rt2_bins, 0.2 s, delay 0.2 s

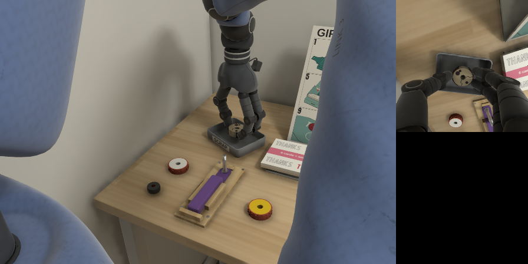R 698 266 48, -1 0 -100, -16 -99 0, 41, tips 0 -32 176, 15 31 178, -15 31 178. Camera 33 -228 553, 61 58 -53, 66 -75 -6

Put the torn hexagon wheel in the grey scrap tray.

0 127 128 125 128 128 128 211 128 128 128 128 128 128 128 128 128
